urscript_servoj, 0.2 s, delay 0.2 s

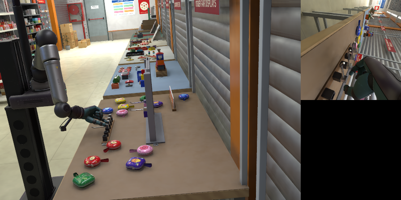R joints 59 56 -3 100 -111 -73 -45, 433 -268 61, 84 0 -55, 0 100 0, 17, tips 15 24 124, 15 69 125, 6 44 74, -10 40 66, -21 40 59. Torso joints 674. Base. Camera 702 -1714 617, -1 95 -30, 100 -1 -9
servoj([1.0291, 0.9706, -0.0539, 1.7487, -1.9350, -1.2819, -0.7808])
rq_move(210)
set_thumb([0.015, 0.024, 0.124])
set_index([0.015, 0.069, 0.125])
set_middle([0.006, 0.044, 0.074])
set_ring([-0.010, 0.040, 0.066])
set_little([-0.021, 0.040, 0.059])
set_torso([0.674])
set_base([0.000, 0.000, 0.0000])

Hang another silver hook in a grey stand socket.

servoj([1.0228, 1.0120, -0.0480, 1.7258, -1.9214, -1.2676, -0.7968])
rq_move(237)
set_thumb([0.015, 0.032, 0.124])
set_index([0.015, 0.061, 0.125])
set_ring([-0.010, 0.040, 0.065])
set_base([0.000, 0.000, -0.0001])
